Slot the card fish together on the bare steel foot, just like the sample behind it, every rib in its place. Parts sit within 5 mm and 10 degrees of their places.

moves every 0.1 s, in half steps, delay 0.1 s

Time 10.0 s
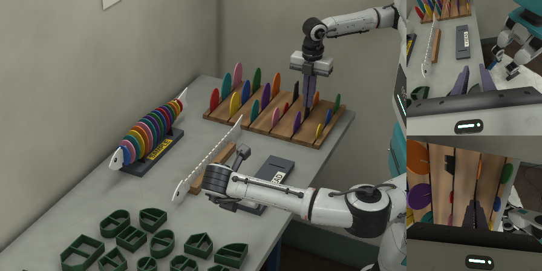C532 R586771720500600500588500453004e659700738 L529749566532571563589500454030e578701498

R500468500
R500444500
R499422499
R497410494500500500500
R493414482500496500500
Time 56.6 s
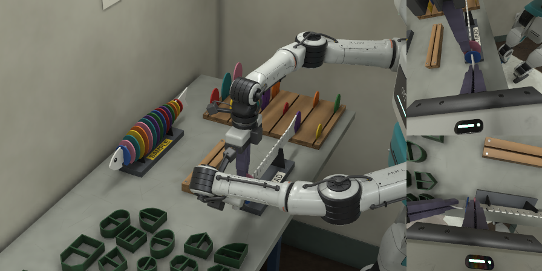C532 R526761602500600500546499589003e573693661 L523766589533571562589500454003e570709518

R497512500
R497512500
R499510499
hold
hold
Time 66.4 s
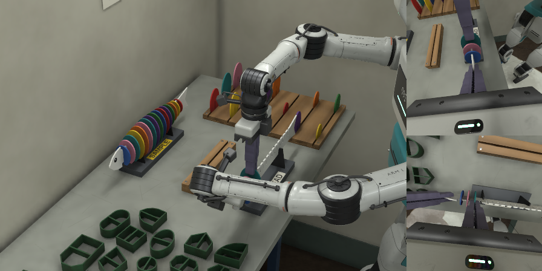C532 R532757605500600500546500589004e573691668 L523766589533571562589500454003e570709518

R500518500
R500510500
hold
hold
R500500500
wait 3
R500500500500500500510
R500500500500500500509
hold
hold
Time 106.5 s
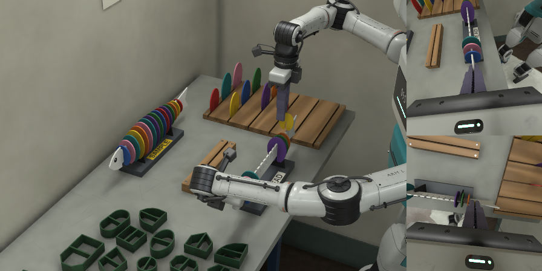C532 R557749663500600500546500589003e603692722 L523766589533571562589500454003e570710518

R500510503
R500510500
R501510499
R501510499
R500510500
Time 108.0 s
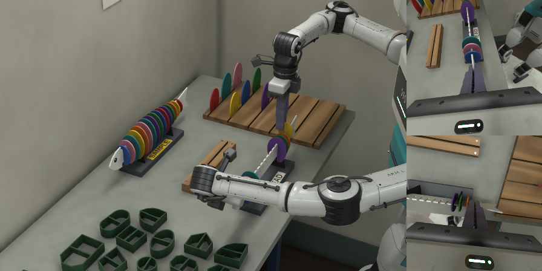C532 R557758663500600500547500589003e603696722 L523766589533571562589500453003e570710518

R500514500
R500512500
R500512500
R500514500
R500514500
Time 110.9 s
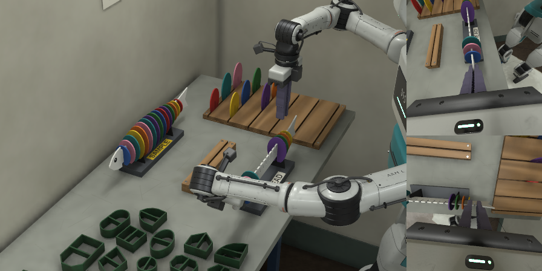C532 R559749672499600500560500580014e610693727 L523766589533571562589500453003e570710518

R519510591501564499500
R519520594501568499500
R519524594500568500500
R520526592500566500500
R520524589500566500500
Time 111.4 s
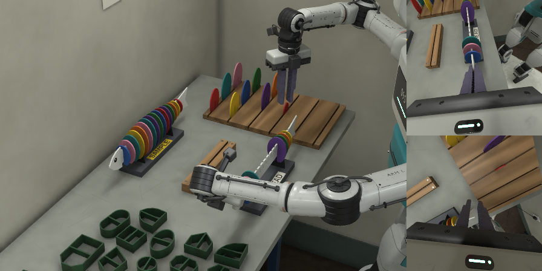C532 R564754698500600500596500529020e629697735 L523766589533571562589500453003e570710518

R518524589500566500500
R519526591501566499500
R519530591503566500500
R518536586501560501500
R516542577500546500500
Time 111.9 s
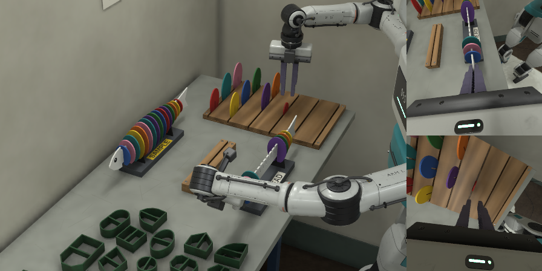C532 R570762723500600500594500467020e643699738 L523766589533571562589500453003e570710518

R512544561501532499500
R507538535
R503526514501502501500
hold
R500502500
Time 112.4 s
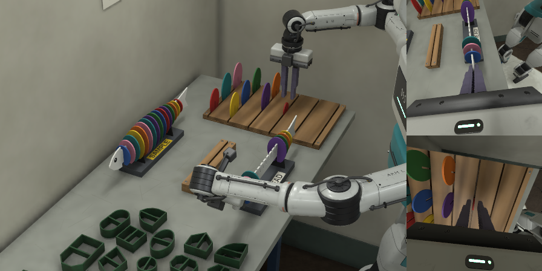C532 R571770732500600500588500453020e646700738 L523766589533571562589500453003e570710518

hold
hold
R500508500
R499518499
R499530499
R500534500
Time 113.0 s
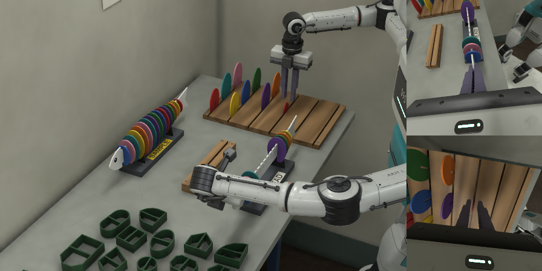C532 R571772732500600500589500454020e646700738 L523766589533571562589500453003e570710518

R500528500
R500518500
hold
hold
R500500500500500500480
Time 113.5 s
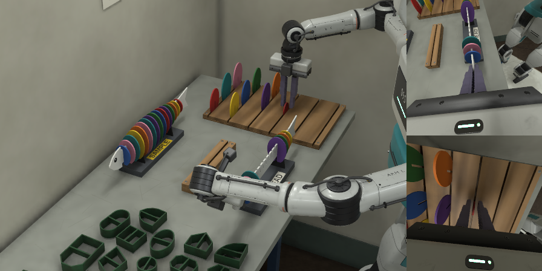C532 R571779732500600500589500454020e645701738 L523766589533571562589500453003e570710518

hold
hold
hold
hold
hold
R500488500
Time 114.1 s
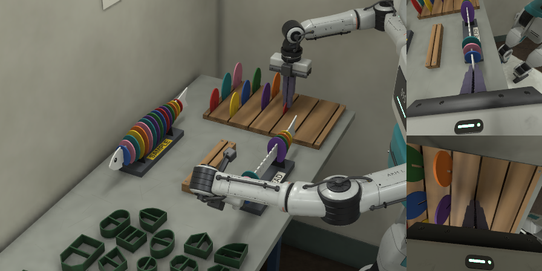C532 R571779732500600500589500454003e645701738 L523766589533571562589500453003e570710518

R500472497
R497452489500496500500
R496438476500488500500
R492438455500468500500
R488446439500448500500
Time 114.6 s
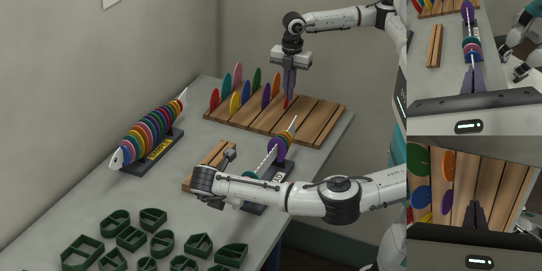C532 R571767728499600500592501460003e645699738 L523766589533571562589500453003e570710518

R486458429499440499500e466490497 Le500502500
R485464425499438499500
R484468423500438500500
R487474421499440499500
R487474421499440499500
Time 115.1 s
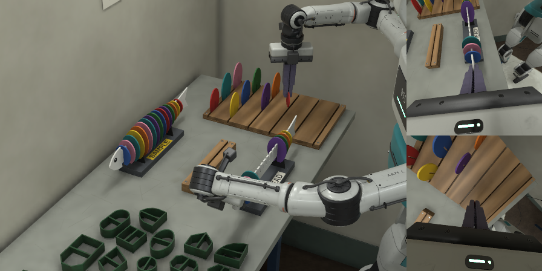C532 R567756708500600500598500518003e634697737 L523766589533571562589500454003e570710518

R487474421500438500500
R484474421500438500500
R484474421499440499500e445482481
R485478419499440499500
R484482421499442501500
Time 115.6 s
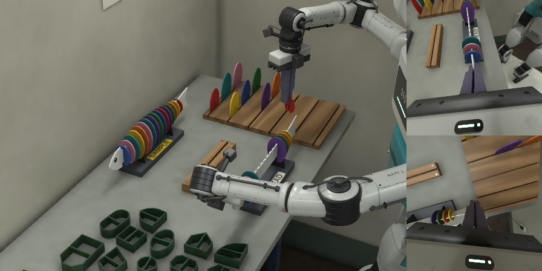C532 R563749685500600501571499570003e618693731 L523766589533571562589500453003e570710518

R487492424499456501500
R488504431500472500500
R492514455500486500500
R495520480
R500514494497500500500
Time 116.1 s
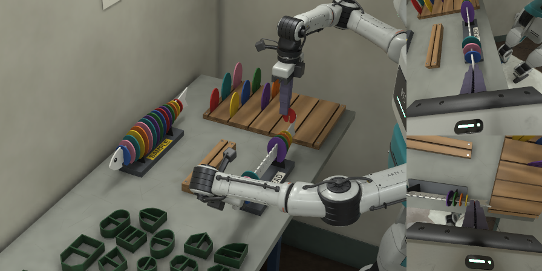C532 R560749668500600501546499589003e607693725 L523766589533571562589500453003e570710518

hold
R500500500
hold
hold
R499504501
R499508501 L500502500
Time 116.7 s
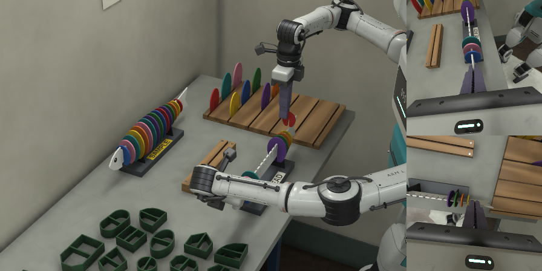C532 R560751668500600500547500589003e607694725 L523766589533571562589500453003e570710518

R500510500 L500504500
R500510500
R500510500
R500510500
R500510500
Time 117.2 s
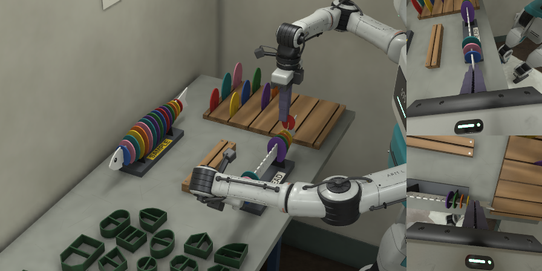C532 R560753668500600500547500588003e607695725 L523766589533571563589500453003e570710518

R500510500
R500512500
R500512500
R500512500
R500514500
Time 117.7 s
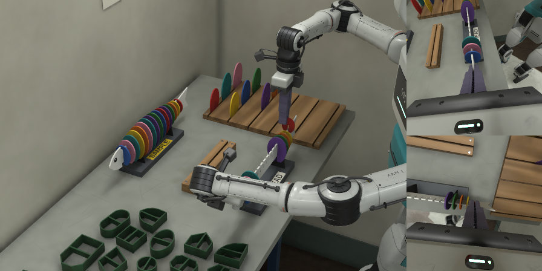C532 R560756668500600500547500588003e608696725 L523766589533571562588500453003e570710518

R499514501
R499514501
R500514500
R500514500
R500514500
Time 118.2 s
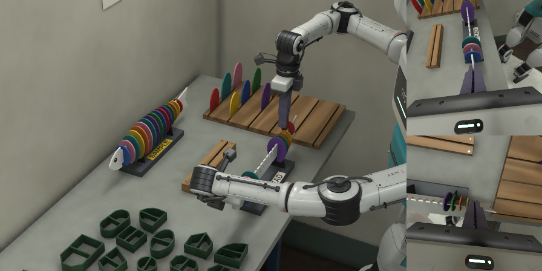C532 R560759668500600500547500588003e608697726 L523766589533571562589500453003e570710518

R500514500
R500514500
R500514500
R500512500
R500512500
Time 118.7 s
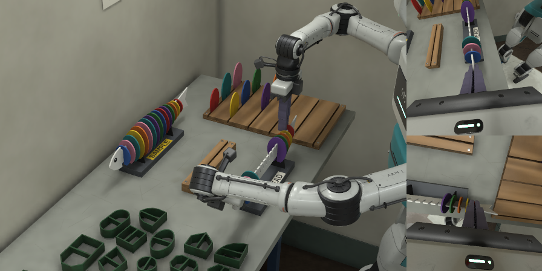C532 R560762668500600500547500588003e608698726 L523766589533571562588500453003e570710518

R500514500
R500514500
R500514500
R499514501
hold
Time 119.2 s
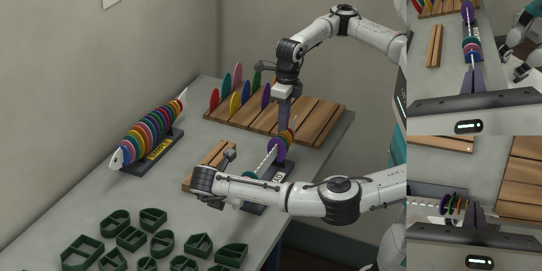C532 R560765668500600500547500589003e608699726 L523766589533571562589500453003e570710518

hold
R500500500
hold
hold
hold
R499502501500500500510 L500504500500500500527
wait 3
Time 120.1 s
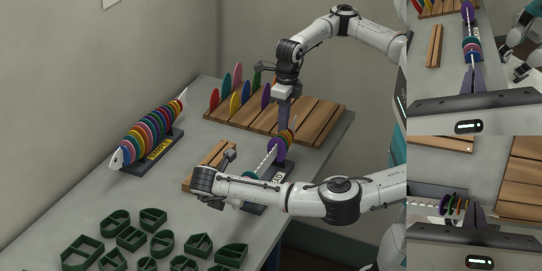C532 R560765668500600500547500588003e608699726 L523767589533571562589500453026e570710518

hold
hold
hold
R500492500
R500480500
R500456500
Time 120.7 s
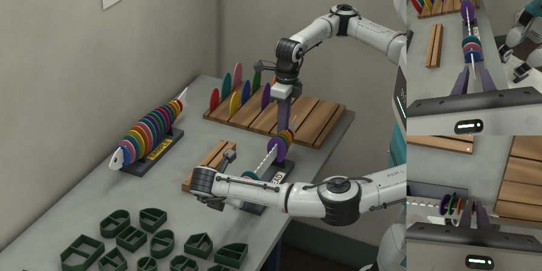C532 R560763668500600500547500588013e608699726 L523767589533571563588500453030e570710518

R501432499500500500507
R504424507 L497494494
R510432518 L494486486
R524454544 L489470474
R536478568 L485456462
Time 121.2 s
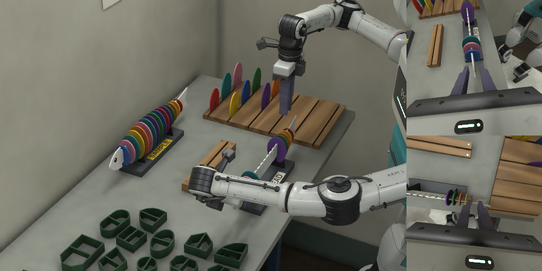C532 R562745673500600500547500588020e612693728 L521763585533571563589500453030e570709518

R535494564 L493448448
R524500544 L510448436
R511500520 L523456435
L533466442e526480435
L530476459
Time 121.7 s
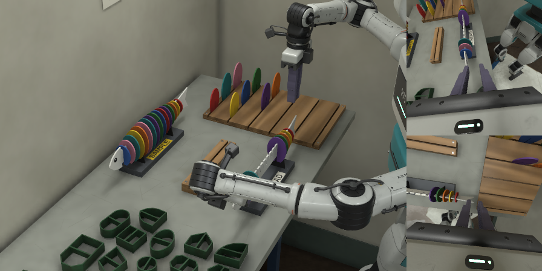C532 R568744683500600499546501589020e622695733 L524751571532571563589500454030e573704508

L520484475
L510492490
L503498497
hold
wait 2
B507500508
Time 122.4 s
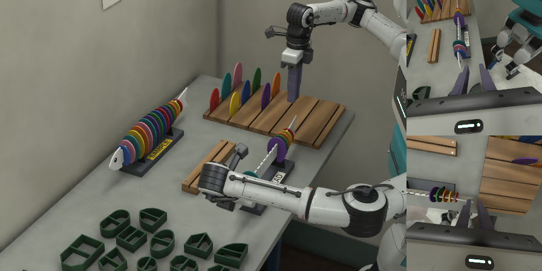C532 R568744683500600500547500588020e622695733 L528748566533571563589500453030e577702500

B522500523
B537501539
L493506496 B545502547
R496502499 B544502546
B535501537
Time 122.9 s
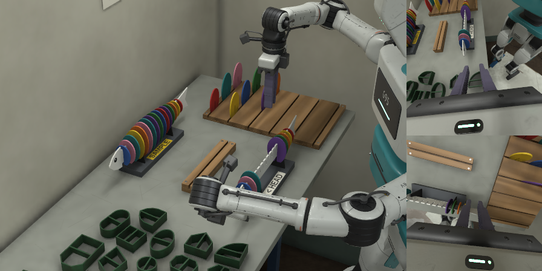C532 R541745671500600500535500594020e584695726 L516749550525571566594500465030e573702489

B519501520
hold
L504496504
R504498501
hold
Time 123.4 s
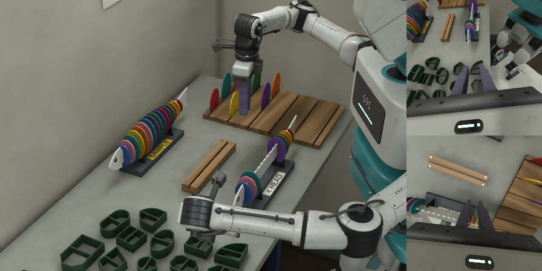C532 R531744665500600500530500595020e576695723 L512748543521571567595500469030e572702487

hold
hold
R503500503
R506502514500502500500
R511502531500508500500
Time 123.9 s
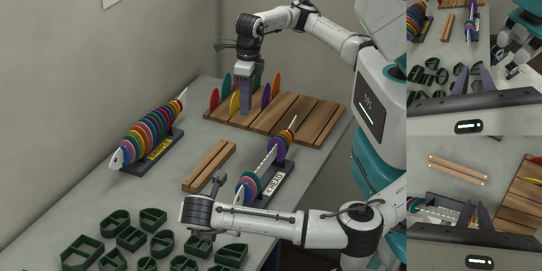C532 R531745666500600500531500595020e577695724 L512749543522571567595500470030e572702487

R521502558500526500500
R530504582500544500500
R536506596500554500500
R539506602500560500500
R537506604501562499500
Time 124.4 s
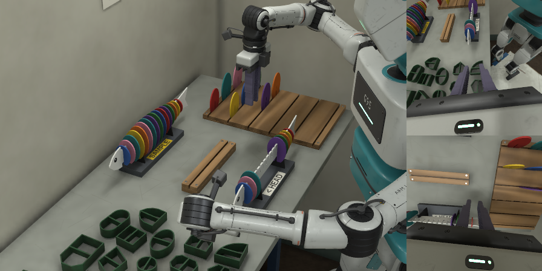C532 R537746683499600499558501582020e593697731 L512749543522571567595500470030e572702487

R537506604501564499500
R537506604501562499500
R537506604501562499500e576508504
R537506604500562500500e568510501
R537506604501562499500e558510496
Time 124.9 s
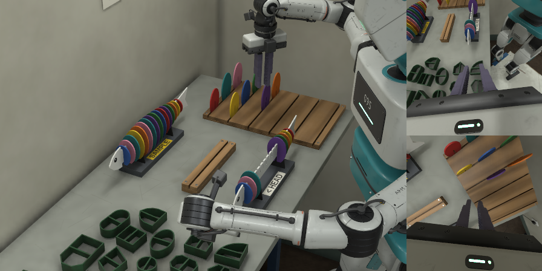C532 R549747715500600499596500528020e621700735 L512749543522571567595500470030e572702487

R537506604501562499500e550506493
R536508602501562499500e544496493
R536512602503562500500e540490495
R536516599503558500500
R532524587503542500500
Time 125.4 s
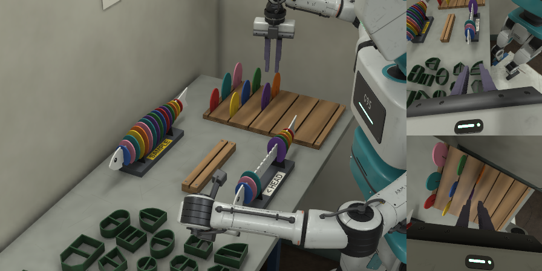C532 R559750744500600499595500468020e632699733 L512748543521571567595500470030e572702487

R526532570501522499500
R514530543501508501500
R504524518501502501500
R501514504
hold
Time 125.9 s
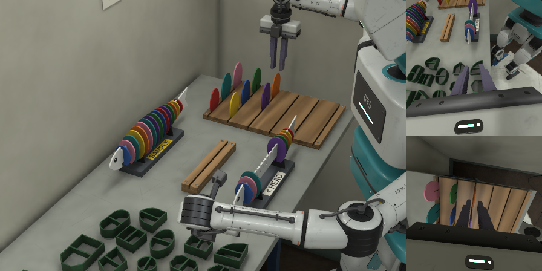C532 R564757757500600499588500453020e634699733 L512749543521571567595500470030e572702487

R500500500
hold
R500502500
R500510500
R500518500
R497528500
